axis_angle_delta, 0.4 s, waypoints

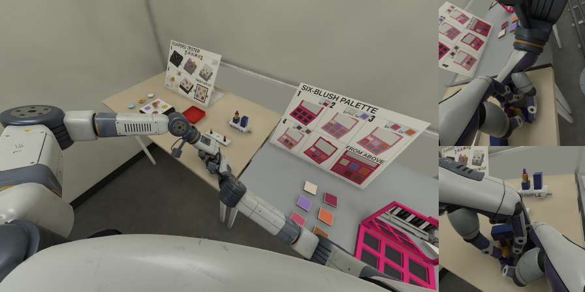R 453 102 16, 27 69 -67, 93 -37 0, 13, tips 16 28 124, 16 66 125, 7 45 62, -10 43 56, -22 42 51. L 454 103 52, 1 0 -100, -5 100 0, 11, tips 22 -32 123, 25 -58 125, 5 -59 123, -10 -41 57, -21 -40 52. Base. Head 9 52. Camera 123 11 593, 61 9 -79, 15 -99 0

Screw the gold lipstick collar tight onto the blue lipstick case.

right position: 0.0 0.0 0.0; rotation: -0.37 0.61 0.70 0.2; gripper: 0.0; thumb: 0.0 1.4 -0.4; index: 0.1 -1.3 -0.4; middle: 0.0 0.0 0.0; ring: 0.0 0.0 0.0; little: 0.1 -0.1 0.1
left position: -0.1 0.1 -0.6; rotation: 0.00 0.02 -1.00 48.9; gripper: 0.0; thumb: -0.8 -2.3 -0.9; index: -0.4 1.2 -0.5; middle: 0.0 0.9 -0.4; ring: 0.0 -0.2 -0.2; little: 0.0 -0.2 -0.1
base: 0.0 0.0 0.0
